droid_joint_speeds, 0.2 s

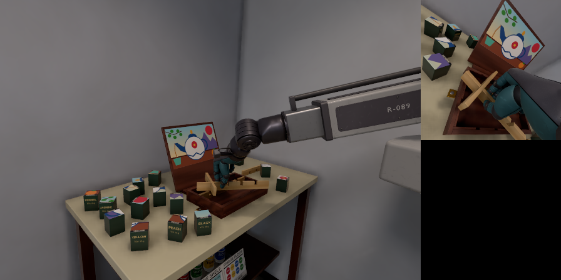R joints -57 74 64 -40 -56 72, 457 453 74, 5 -2 -100, 100 3 5, 4, tips 16 39 121, 23 60 122, 5 56 123, -8 28 64, -17 31 56. Torso joints 690. Base. Camera -200 778 390, 90 -38 -22, -38 -92 4

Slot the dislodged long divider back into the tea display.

[0.18, -0.06, -0.078, 0.20, 0.58, -0.77, 1.00, -0.008, 0.000, 0.004, 0.000, 0.000, 0.000, 0.000, 0.000, 0.000, 0.000, 0.000, 0.000, 0.000, 0.000, 0.000, 0.000, 0.000, 0.000, 0.00]
